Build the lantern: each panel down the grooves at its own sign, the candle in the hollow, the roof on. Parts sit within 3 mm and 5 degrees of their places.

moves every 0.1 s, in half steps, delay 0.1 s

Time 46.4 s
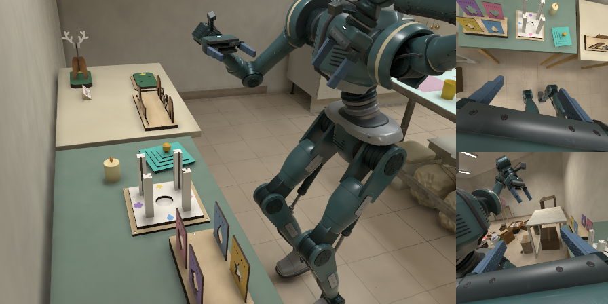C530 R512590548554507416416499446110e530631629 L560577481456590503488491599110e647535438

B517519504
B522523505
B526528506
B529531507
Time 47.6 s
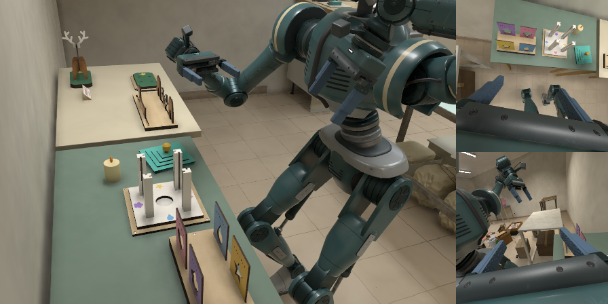C530 R498590494559507419419499441110e511631577 L550578430456590500482491598110e639535393

B526528507
B522524506
B517519505
B512513503
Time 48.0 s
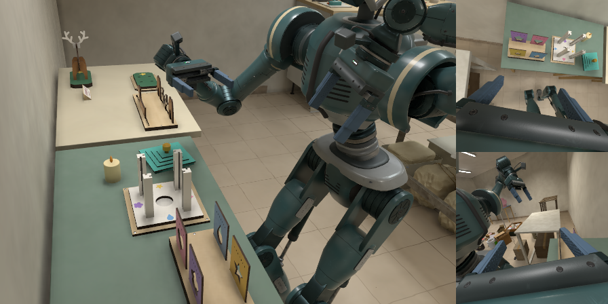C530 R494590476560507421420499440110e506631559 L547578413456590499480491597110e637535378

B507507502
hold
hold
hold
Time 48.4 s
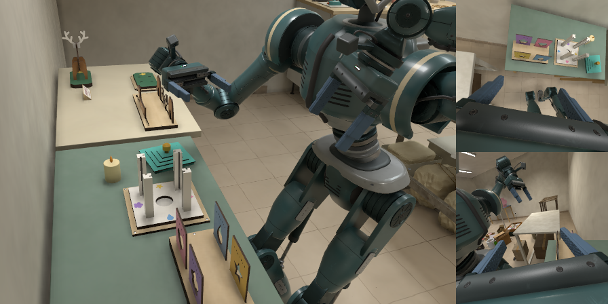C530 R493590471561507421421499439110e504631554 L546578408456590499479491597110e637535373

hold
hold
R500502500 L500502500
R500512500e500512500 L500512500e500512500
R500528500e500528500 L500528500e500528500
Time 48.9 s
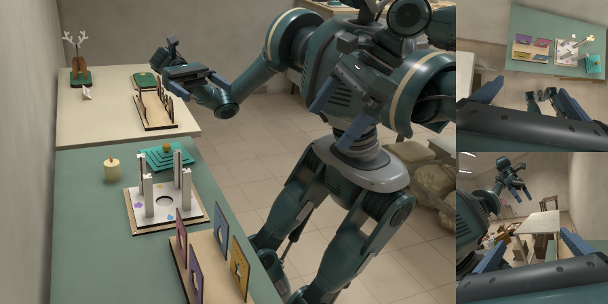C530 R493590471561507421421499439110e504632554 L546578408456590499479491597110e637536374

R500544500e502542501 L500544500e500542500
R500554500e506548502 L500554500e499548498
R500552500e504546501 L500552500e499546498
R500544500e500544500 L500544500e500544500
